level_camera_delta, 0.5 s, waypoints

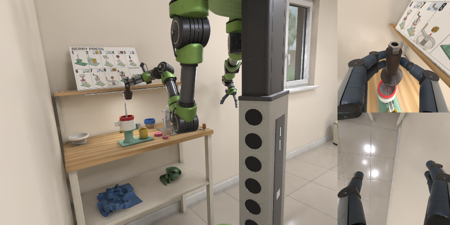R 521 280 1716, -21 98 1, -67 -15 73, 126, tips 0 -75 146, 12 74 147, -12 74 147. L -238 22 1130, -96 26 -13, -13 1 99, 22, tips 0 19 144, 12 -20 146, -12 -21 147. Base. Camera 1255, -1 18 98, 100 7 0

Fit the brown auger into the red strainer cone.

R500500500 L479507486500487500485t500484493i500515495m500516494 B500500500
